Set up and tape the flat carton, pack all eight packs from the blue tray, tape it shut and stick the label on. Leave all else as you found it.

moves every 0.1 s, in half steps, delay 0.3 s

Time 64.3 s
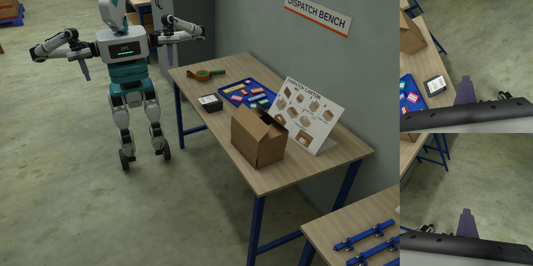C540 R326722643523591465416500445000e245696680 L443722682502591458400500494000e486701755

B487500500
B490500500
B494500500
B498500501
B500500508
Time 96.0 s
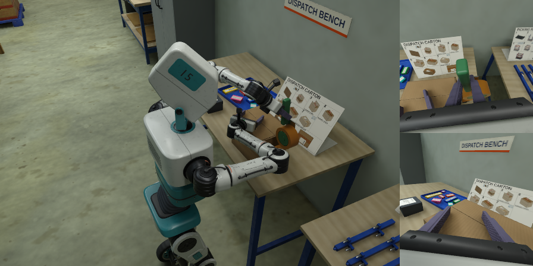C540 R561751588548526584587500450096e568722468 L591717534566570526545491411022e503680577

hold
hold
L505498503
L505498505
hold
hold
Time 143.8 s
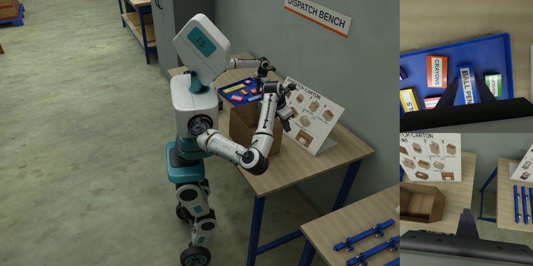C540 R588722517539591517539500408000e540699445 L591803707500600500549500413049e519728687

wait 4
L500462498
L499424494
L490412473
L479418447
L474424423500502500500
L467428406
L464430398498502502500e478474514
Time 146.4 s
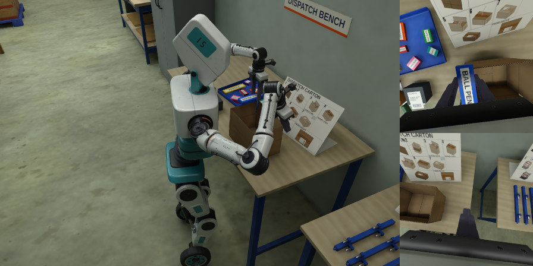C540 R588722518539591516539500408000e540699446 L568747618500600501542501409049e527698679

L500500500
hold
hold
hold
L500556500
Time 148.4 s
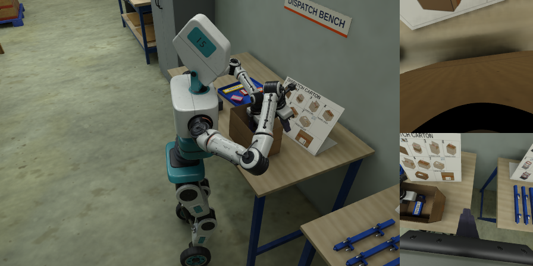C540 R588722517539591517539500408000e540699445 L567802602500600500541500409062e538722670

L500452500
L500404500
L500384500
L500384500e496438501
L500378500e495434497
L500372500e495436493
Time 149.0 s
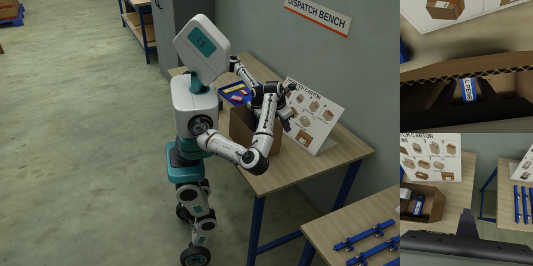C540 R588722517539591517539500408000e540699445 L567789602500600500542500409062e538717671

L499374506
L501386520502502500503
L505422558502502498500
L507460598501504496506
L509480620503504495500
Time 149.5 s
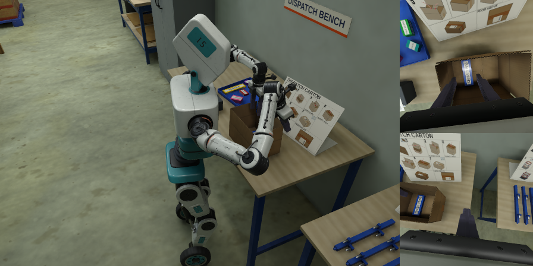C540 R588722517539591517539500408000e540699445 L567755603500600500541500409062e536700670

L512484624503504495500e433510561
L513488621503506493500e432512555
L513496621503504493504e435520549
L515510619503504495500e441522540
L518518617503504495500e450522530
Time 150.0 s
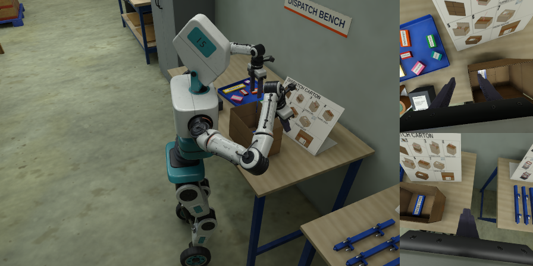C540 R588722518539591517539500408000e540699445 L569744631505600501537499407068e522699684

L522528614503502495500e455524525
L524538612503502495503e461524520
L525548609503502495500e468520515
L525554609504502497500
L527556609503502495500
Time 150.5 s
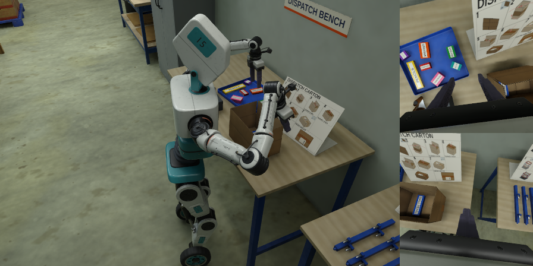C540 R588722517539591517539500408000e540699445 L574749664509600502534499406075e506705695

L529558607503502495500
L529558607503504495500
L529558607503504495504
L529558609503502495500
L529558607503502495505
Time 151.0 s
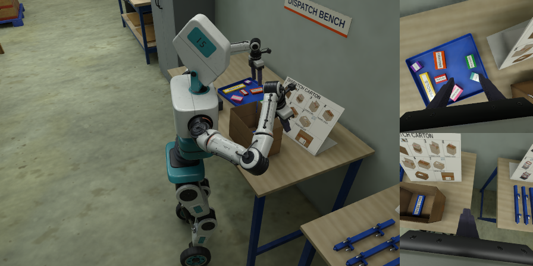C540 R588722518539591517539500408000e540699445 L581764694512599503531499405075e499711698

L529556607503502495500e540510484
L528552599503502495500
L520532560
L509512519504500497500
hold
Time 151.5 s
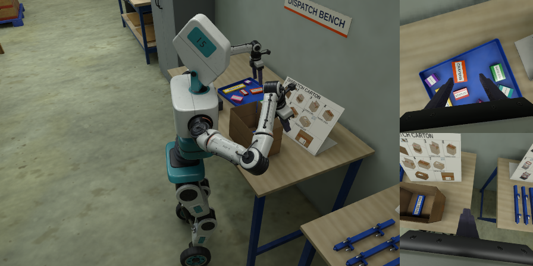C540 R588722518539591517539500408000e540699445 L588779724515599504529499404080e506715696

hold
L504500499
hold
hold
hold
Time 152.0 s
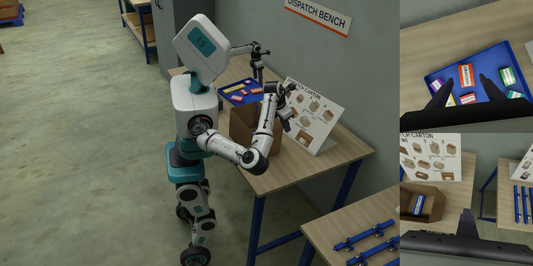C540 R588722517539591517539500408000e540699445 L589782729516599505528500404080e510717693

L500536502
L499572504
L498580502
L500566500
L500548500
L500532500
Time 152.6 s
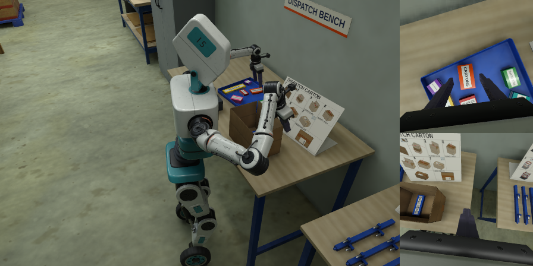C540 R588722517539591517539500408000e540699445 L590790729516599505528500404080e511720693

L500516500
L500506500
hold
L500500500500500500460
L500500500500500500460
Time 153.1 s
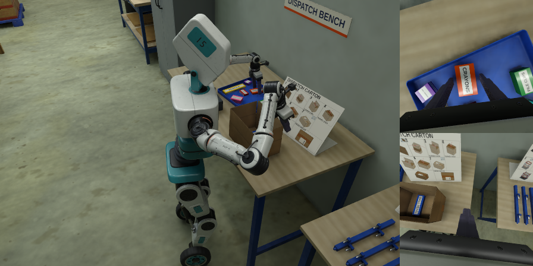C540 R588722518539591517539500408000e540699445 L590802729516599505528500404080e512725692

L500500500500500500460
hold
L500500500500500500460
L500500500500500500460
L500500500500500500490
L500500500500500500490
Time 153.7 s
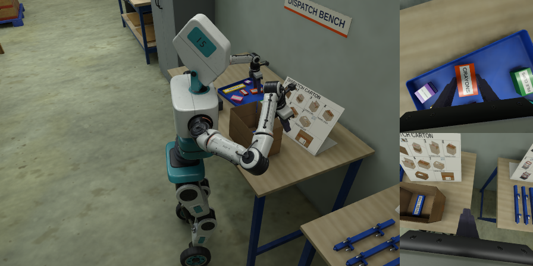C540 R588722517539591517539500408000e540699445 L590802729516599505528500404058e512725692

L500500500500500500490
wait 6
L498500500
hold
hold
hold
L500462500
L499424494e485464510
L493414469500508500500e468462517
L488424439500516500500e455472521
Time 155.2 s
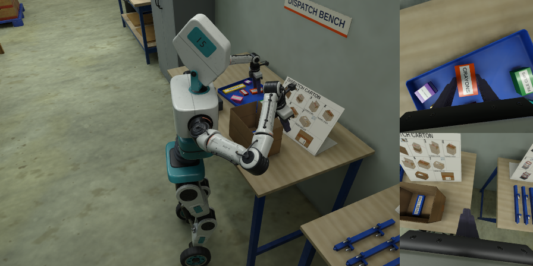C540 R588722518539591517539500408000e540699445 L589802729516599505528500404057e512725692

L486434413498522500500e455478521
L483440395498528500500e462480514
L482442385498530502500e467482509
L480442384498530502500
L482442385498530502500
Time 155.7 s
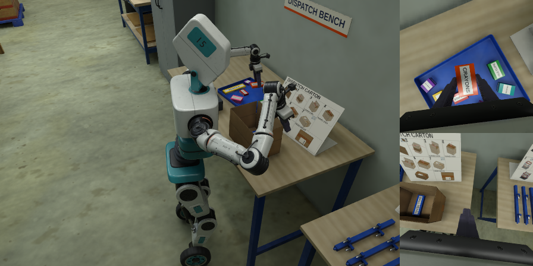C540 R588722518539591517539500408000e540699445 L587780714518598504516501401057e502717697

L482442385496528503500
L482440385496528501500
L482442385498530500500
L482444383498532502500e527478490
L483448381498532502500e532474487
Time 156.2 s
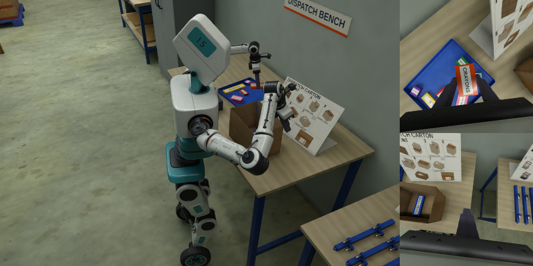C540 R588722518539591517539500408000e540699445 L582764683518598499488501401057e497713699

L485456379498530500500e542476481
L487464379498532500500e549476476
L487474379498534502500
L488480374498534502500
L490488372498534500500
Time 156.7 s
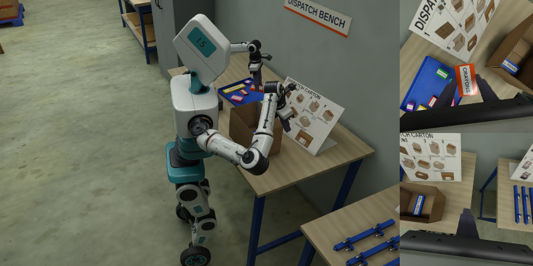C540 R588722517539591516539500408000e540699445 L577750651517598494460501408057e505707695

L492494374498536500500
L490498372498536500500e566484445
L492500372498536500500e567480435
L492500372500536498500
L492500372500536498500
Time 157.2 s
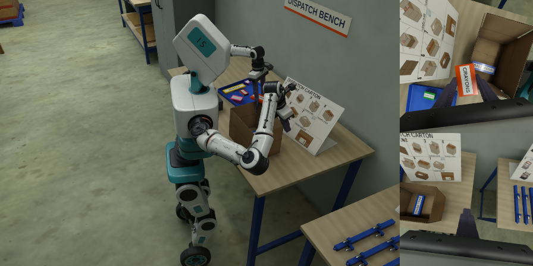C540 R588722518539591516539500408000e540699445 L574746616512599489432500427057e522702684

L490500374498534500500
L491500382498532500500
L495500428498520498500e524492450
L499500478
hold
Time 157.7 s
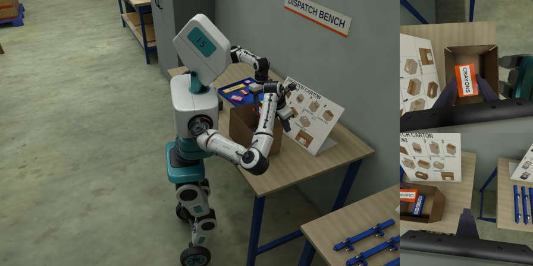C540 R588722517539591516539500408000e540699445 L571747581508599486412500453057e541698662

hold
hold
hold
L500554500
L500610500500502500500
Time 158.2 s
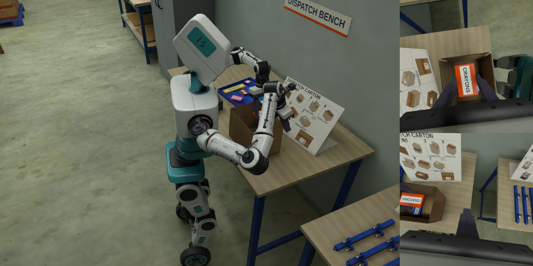C540 R588722518539591517539500408000e540699445 L571747575508598484409500458057e544697656

L500630502
L500626502e504562510
L498618500500500500500e503554504
L498610500e502550502
L500604500
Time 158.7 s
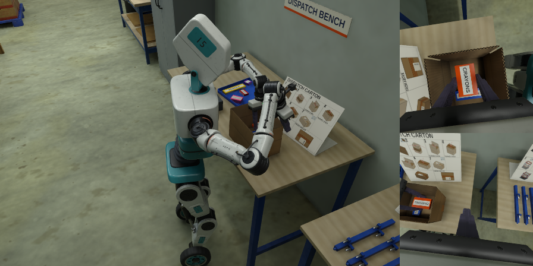C540 R588722518539591517539500408000e540699445 L571770575507598484409500459057e545708657

L500596500
L500568500
L500538500500500500513
L500516500
hold
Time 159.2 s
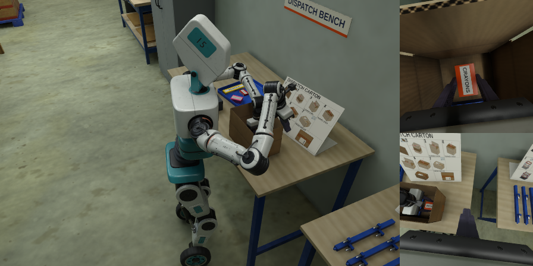C540 R588722518539591517539500408000e540699446 L570799575507599484409500459057e546722658

hold
hold
hold
L500454500
L500408500
L500390500e501440506
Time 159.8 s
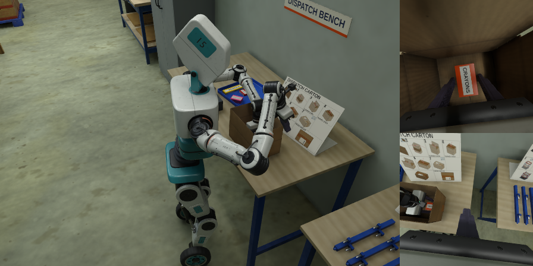C540 R588722518539591517539500408000e540699446 L571802575507599484409500459070e545725657

L500390500e500438500
L500384500e498436498
L500378500
L499376504
L498386512
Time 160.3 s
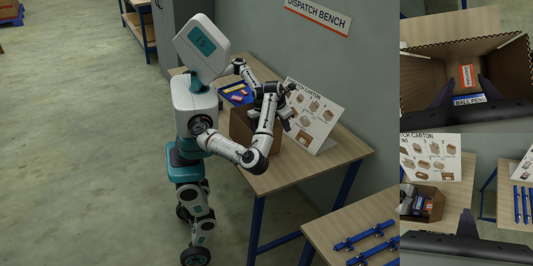C540 R588722517539591517539500408000e540699445 L571779575507598484409500459070e545714658

L498422549
L496458590502498502500
L495480612504498501500e451496575
L494488618505500503497e443498576
L493490621505498503500e441510572
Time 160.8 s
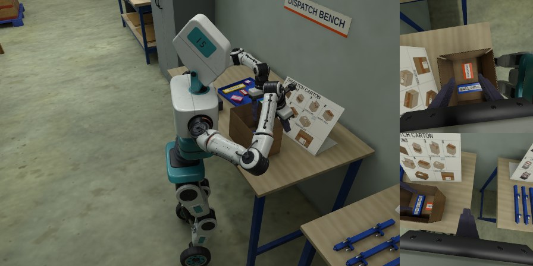C540 R588722517539591517539500408000e540699445 L570749580507599484409500459070e542700660

L493488621505498503500e439512564
L495490620507498503500
L494492618506498501496
L494498616504498501500
L496506616505498503500
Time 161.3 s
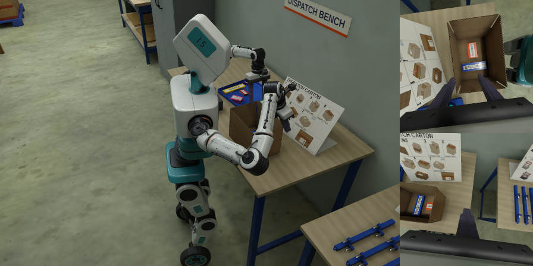C540 R588722517539591517539500408000e540699445 L569745612505599487409500458070e526701681

L496516616507498503500e443512533
L496524614
L497532610504498501500
L497542610506498501500
L499548608506498501500
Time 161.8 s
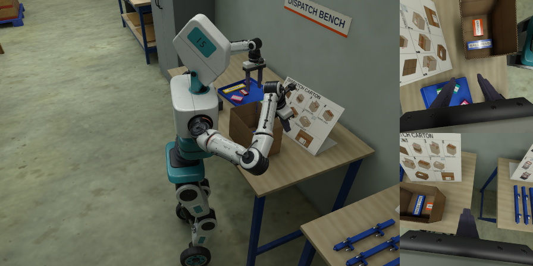C540 R588722518539591517539500408000e540699445 L567745645504600491410500456066e509706693

L499552606504498501497
L497556606504498501500
L497556608504498501500
L499556608504498501500
L499556606506498501500
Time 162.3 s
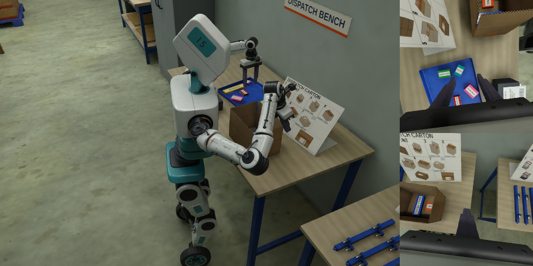C540 R588722517539591517539500408000e540699445 L566757675502600494411500455066e496712699

L499556606e492506501
L499556606504500499500e500504500
L499556606504498501500e512508500
L501552597506498501500e522510497
L503530560
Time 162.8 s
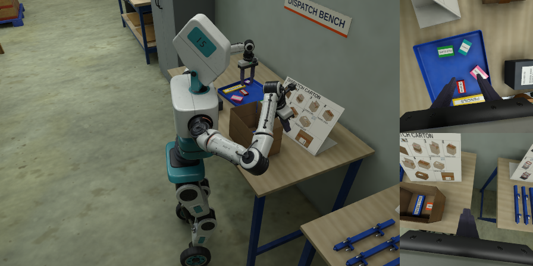C540 R588722517539591517539500408000e540699445 L566772705501600497411499454063e491716700

L503508520
L502500500
hold
L502506500
L500536498
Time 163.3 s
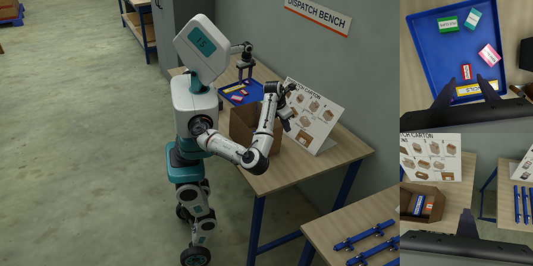C540 R588722518539591517539500408000e540699445 L565783725499600500412499453063e495717699

L499568496
L500576498
L500566500
L500548500
L500532498
